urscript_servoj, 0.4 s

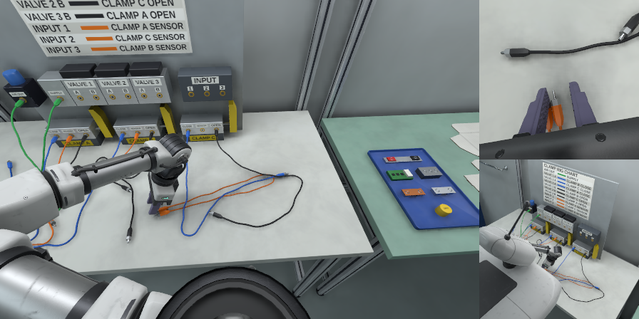R joints -75 101 108 120 -77 -96 -154, 597 233 29, -16 47 -87, 95 32 0, 29. Torso joints 663. Base. Head -4 48. Camera 248 -5 603, 67 -5 -74, -7 -100 0
servoj([-1.3103, 1.7600, 1.8825, 2.1007, -1.3495, -1.6721, -2.6879])
rq_move(189)
set_torso([0.663])
set_base([0.000, 0.000, 0.0000])
set_head([-0.0699, 0.8377])

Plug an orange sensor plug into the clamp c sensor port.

servoj([-1.3300, 1.7581, 1.9200, 2.1400, -1.3211, -1.6464, -2.7100])
